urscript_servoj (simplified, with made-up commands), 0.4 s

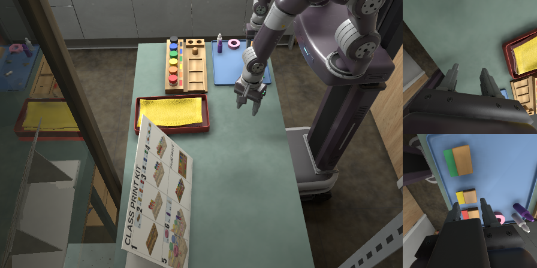R joints 0 -1 83 96 16 2 -102, 264 -187 73, 0 1 -100, 100 -7 0, 48. L joints 6 15 40 104 0 21 -135, 379 222 170, -1 0 -100, 78 -63 -1, 50. Torso joints 797. Base. Camera 620 1000 1120, -6 -58 -81, -99 10 0
right: servoj([-0.0002, -0.0199, 1.4519, 1.6799, 0.2743, 0.0266, -1.7793])
right: rq_move(124)
left: servoj([0.1017, 0.2682, 0.6982, 1.8118, -0.0066, 0.3711, -2.3503])
left: rq_move(118)
set_torso([0.797])
set_base([0.000, 0.000, 0.0000])

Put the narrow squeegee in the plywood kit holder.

right: servoj([-0.0018, 0.0018, 1.5268, 1.5850, 0.2817, 0.0250, -1.7853])
